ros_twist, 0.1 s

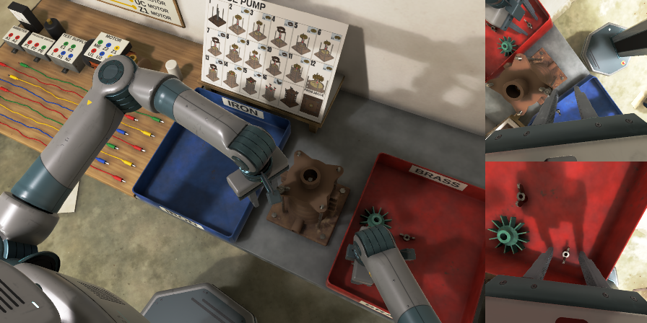R 537 -359 840, 0 0 -100, -94 -34 0, 66. L 516 -84 1045, 0 0 -100, -93 37 -1, 42. Base. Camera 272 -333 1980, 28 33 -90, 57 -81 -12

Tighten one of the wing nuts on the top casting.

right_twist: {linear: {x: 0.000, y: 0.004, z: 0.001}, angular: {x: 0.00, y: 0.00, z: 0.00}}
right_gripper: {position: 0.066}
left_twist: {linear: {x: 0.118, y: -0.042, z: -0.002}, angular: {x: 0.00, y: 0.00, z: 0.00}}
left_gripper: {position: 0.042}
cmd_vel: {linear: {x: 0.000, y: 0.000}, angular: {z: 0.00}}
